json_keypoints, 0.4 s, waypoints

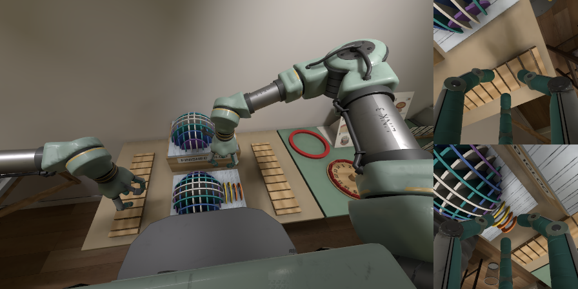R 430 -70 199, 1 1 -100, 29 -96 -1, 40, tips 0 -28 146, 24 14 146, -24 14 146. L 340 271 172, 0 -1 -100, -100 0 0, 40, tips 0 28 147, 24 -14 147, -24 -14 147. Base. Camera 104 -8 683, 65 -8 -75, -11 -99 0
{"right": {"points": [429.6, -70.9, 319.2, 421.8, -41.3, 199.4, 439.0, -98.5, 199.0], "thumb": [0.0, -27.9, 146.4], "index": [24.3, 13.7, 146.4], "middle": [-24.0, 13.9, 146.3]}, "left": {"points": [339.8, 271.6, 291.9, 310.0, 270.8, 171.9, 370.0, 270.7, 172.0], "thumb": [0.0, 28.2, 146.9], "index": [24.2, -13.7, 146.9], "middle": [-24.2, -14.0, 146.5]}, "base": [0.0, 0.0, 0.000]}

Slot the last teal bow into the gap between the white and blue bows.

{"right": {"points": [431.2, -205.7, 318.2, 431.2, -175.2, 198.4, 432.9, -234.7, 198.1], "thumb": [0.0, -27.8, 146.4], "index": [23.8, 13.7, 146.4], "middle": [-24.0, 13.8, 146.4]}, "left": {"points": [339.5, 272.1, 291.9, 309.7, 271.3, 171.8, 369.7, 271.3, 172.0], "thumb": [0.0, 28.2, 146.8], "index": [24.1, -13.6, 147.0], "middle": [-24.5, -14.2, 147.2]}}
